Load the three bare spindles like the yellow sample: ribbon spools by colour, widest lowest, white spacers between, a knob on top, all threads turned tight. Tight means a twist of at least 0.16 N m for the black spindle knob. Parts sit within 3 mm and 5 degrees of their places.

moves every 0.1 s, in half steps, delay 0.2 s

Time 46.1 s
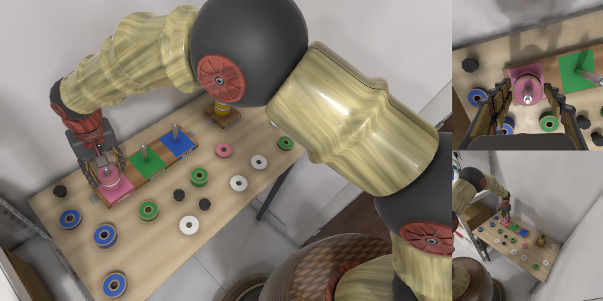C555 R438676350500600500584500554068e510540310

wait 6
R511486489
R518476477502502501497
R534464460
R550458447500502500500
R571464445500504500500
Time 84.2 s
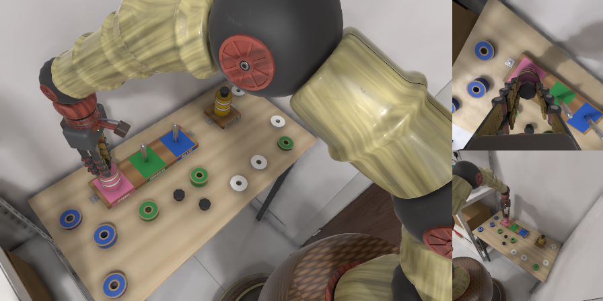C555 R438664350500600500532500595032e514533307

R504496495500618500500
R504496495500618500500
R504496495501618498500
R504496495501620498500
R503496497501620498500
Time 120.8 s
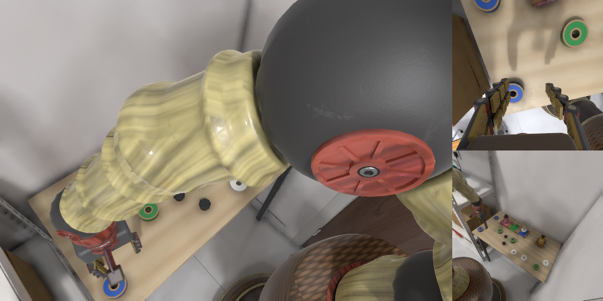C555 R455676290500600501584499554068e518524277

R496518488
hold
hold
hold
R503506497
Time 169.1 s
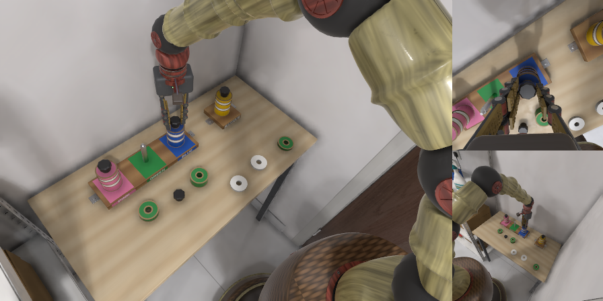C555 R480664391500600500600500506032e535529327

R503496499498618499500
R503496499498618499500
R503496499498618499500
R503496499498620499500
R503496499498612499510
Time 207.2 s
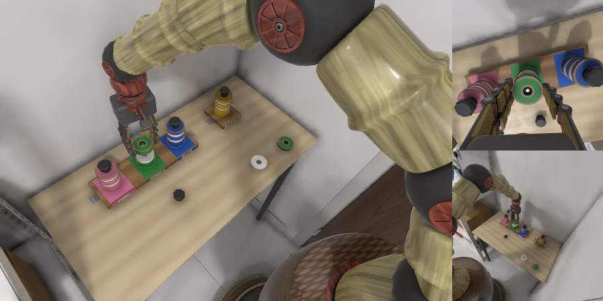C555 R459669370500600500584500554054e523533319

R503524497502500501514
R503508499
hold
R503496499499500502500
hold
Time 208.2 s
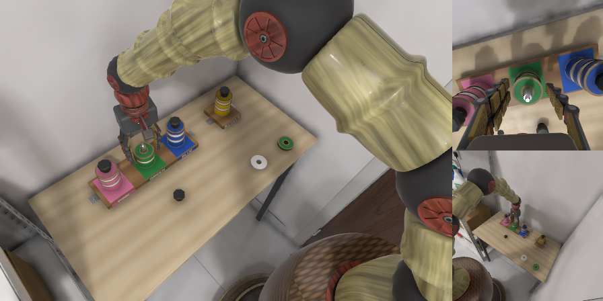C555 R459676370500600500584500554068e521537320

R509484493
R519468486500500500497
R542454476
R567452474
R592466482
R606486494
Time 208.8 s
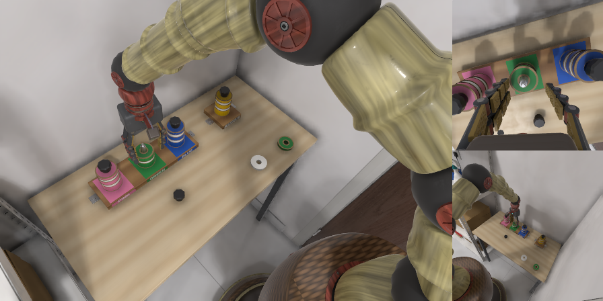C555 R466669366499600500584501554065e528528316

R614504506
R614510513
R612508518
R612504518
R613500519
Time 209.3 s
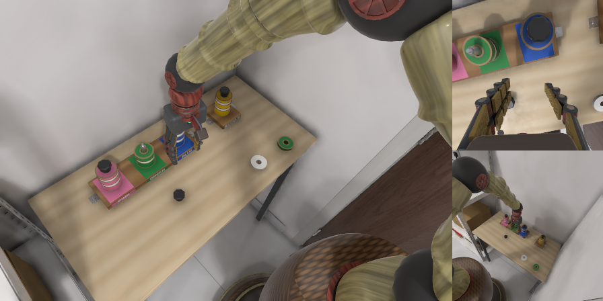C555 R494669368499600500584501554065e542521316

R613500519
R613502519
R612506518
R612512516
R609518515
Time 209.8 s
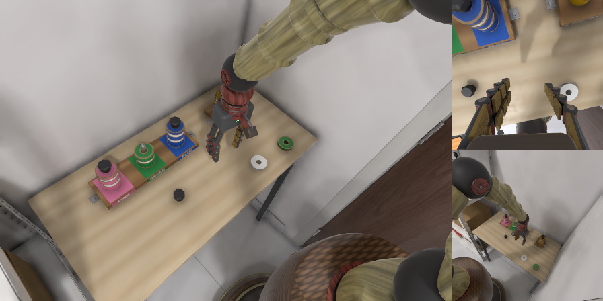C555 R522670373499600500584501554065e556517319

R600528514
R587538510
R560538507
R533532503
R513518501
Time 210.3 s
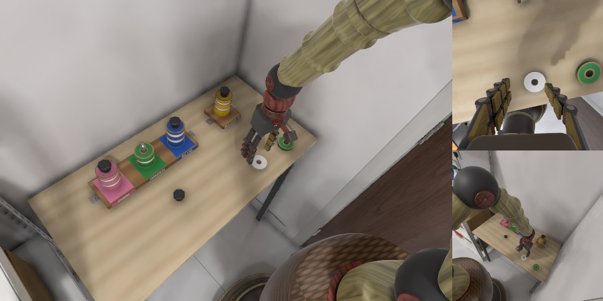C555 R545679377499600499584501554065e566520325

hold
hold
hold
R502506501
R504516502
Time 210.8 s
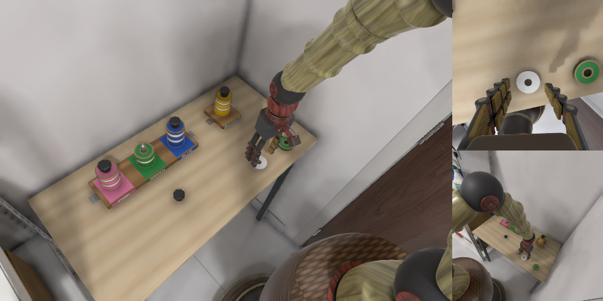C555 R547681377500600500584500554065e566522326

R504530502
R502536501
R502532496
R502522496
R503510499
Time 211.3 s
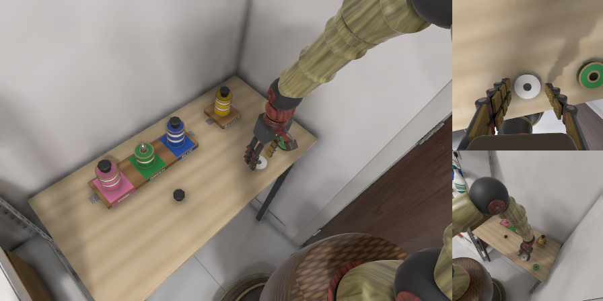C555 R547689377500600500584500554065e564527331

hold
hold
R503496499500500500474
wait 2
R501498498
hold
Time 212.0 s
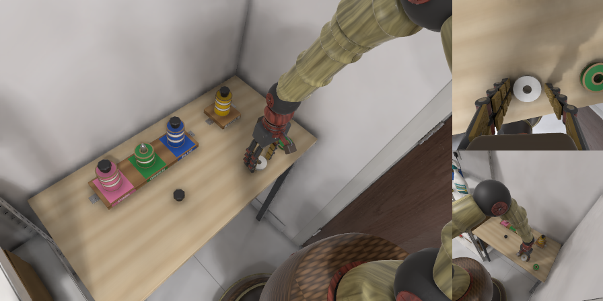C555 R547690377500600500584500554065e564528332

hold
hold
hold
hold
hold
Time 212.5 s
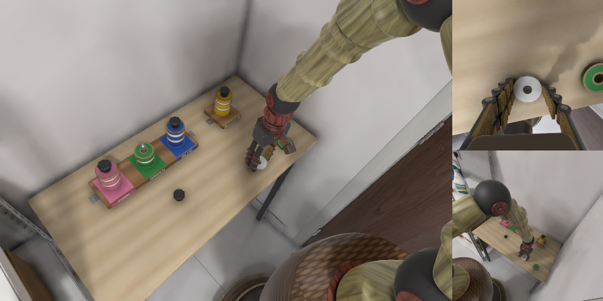C555 R547690377500600500584500554051e564528332

hold
hold
R496484498
R486468498
R462452497
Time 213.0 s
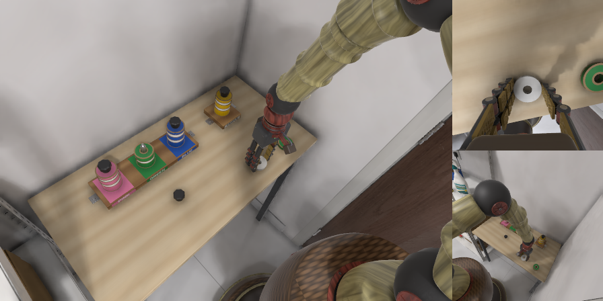C555 R547690377500600500584500554051e564527331

R438444494
R417444491
R405446493
R402452492
R399454493
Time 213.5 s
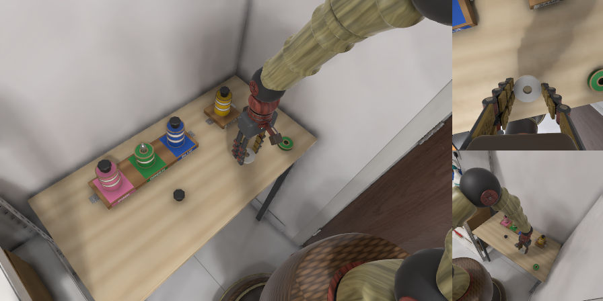C555 R530677376501600500584499554051e557521323

R400460491
R397462492
R395466491
R395468491
R395470491
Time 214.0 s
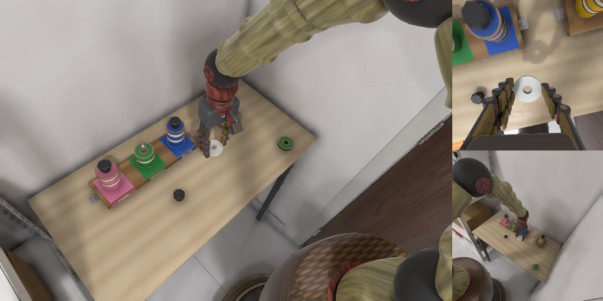C555 R503667374501600500584499554051e547520318

R395470493
R394474490
R395480491
R400488491
R407494494
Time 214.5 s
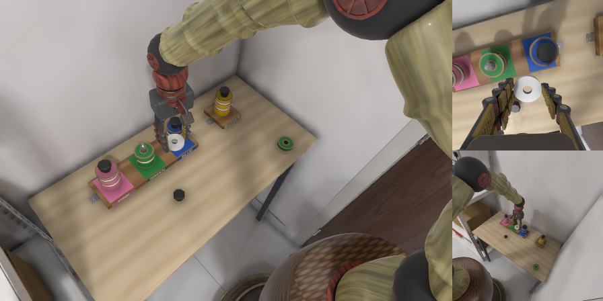C555 R475662372501600500584499554051e534524316

R431500495
R454502496
R482500497
hold
R503494499
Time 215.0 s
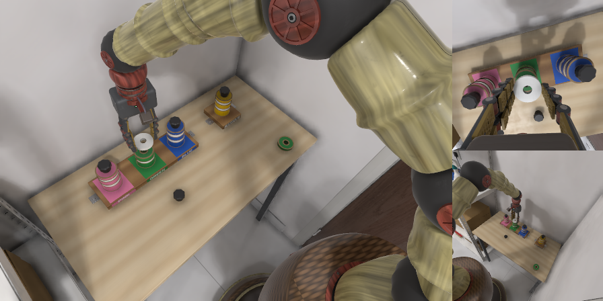C555 R459662370500600500584500554051e525529317

hold
hold
R503504499
R503512499
R503518499
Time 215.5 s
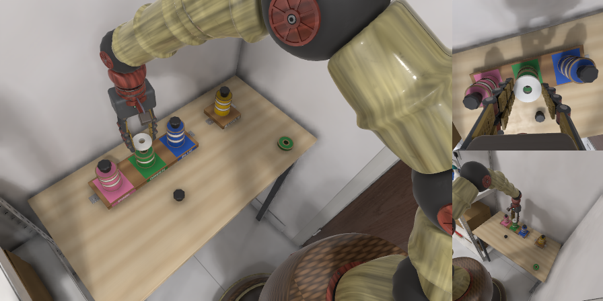C555 R459662370500600500584500554051e525530317

R503518499
R504520500
R505522498
R503522499
R503518499502500501514
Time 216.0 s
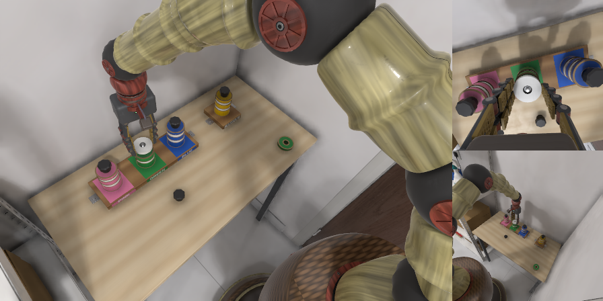C555 R459668371500600500584500554051e524533318

R503510499
hold
hold
hold
hold
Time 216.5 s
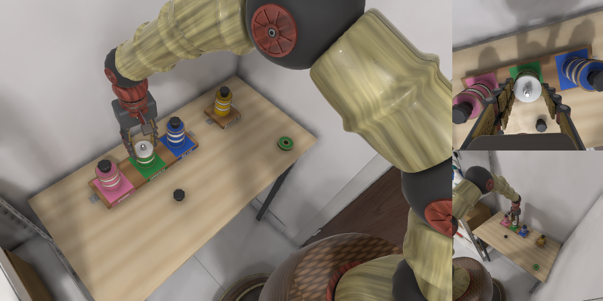C555 R459671371500600500584500554054e523534319

Re487506510
hold
hold
hold
hold
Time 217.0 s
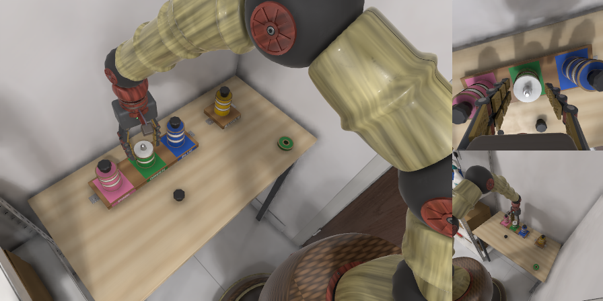C555 R459672371500600500584500554065e522534319

hold
R512488488
R526478478500500500503
R555472473
R583474478
R604486494
R612494512
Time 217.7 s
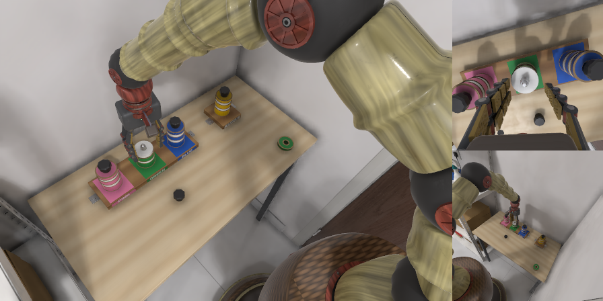C555 R466668367500600501584500554065e529527315

R615502526
R613504532
R612504533
R611502535
R611502535
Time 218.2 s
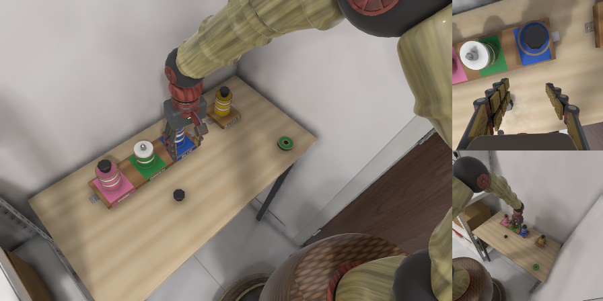C555 R494668372499600500584501554068e543521318

R611504535
R610502537
R612502538
R612502538
R611504535
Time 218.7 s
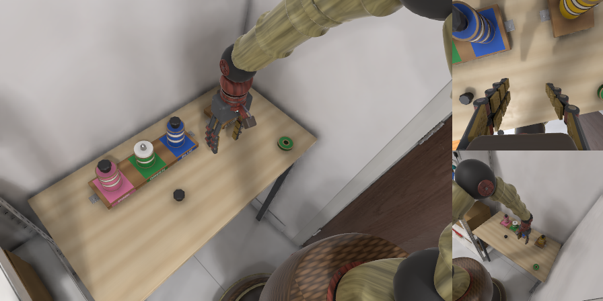C555 R522669381499600500584501554068e557519323

R611506535
R611508535
R610512537
R608516536
R602524531
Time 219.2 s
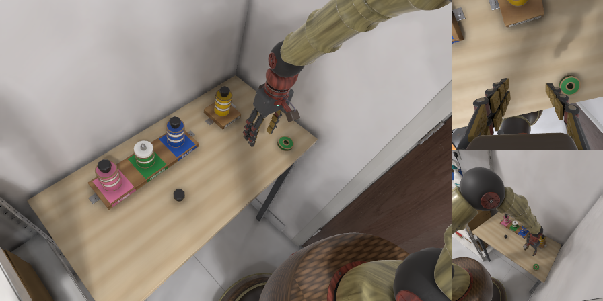C555 R550672391499600500584501554068e570520329

R591532527
R563534520
R534532512
R512518503
hold
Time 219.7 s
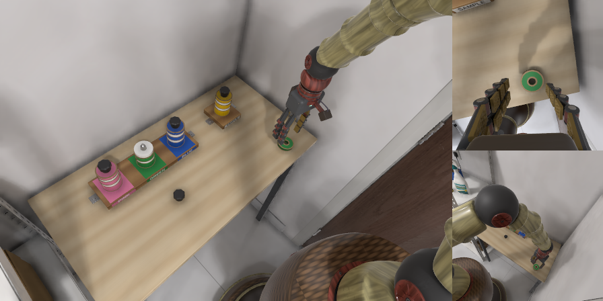C555 R572679398499600500584501554068e579525336

hold
R498496499500500500500
hold
hold
hold
